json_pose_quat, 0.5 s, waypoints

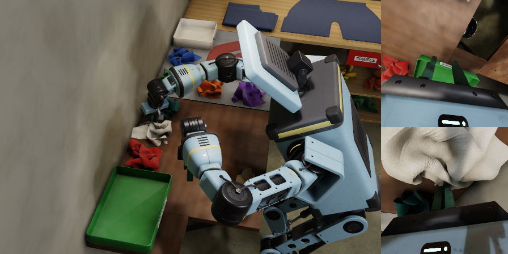R 698 -178 16, 18 -19 -96, 74 67 0, 5. L 449 238 170, 1 0 -100, -18 98 0, 39. Base. Camera 260 1348 1387, 13 -74 -67, -98 -20 3
{"right": {"position": [0.698, -0.178, 0.016], "rotation": [0.123, 0.403, 0.905, -0.052], "gripper": 0.005}, "left": {"position": [0.449, 0.238, 0.170], "rotation": [0.003, -0.089, 0.996, 0.002], "gripper": 0.039}, "base": [0.000, 0.000, 0.000]}

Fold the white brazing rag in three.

{"right": {"position": [0.697, -0.178, 0.031], "gripper": 0.000}, "left": {"position": [0.450, 0.238, 0.170]}}
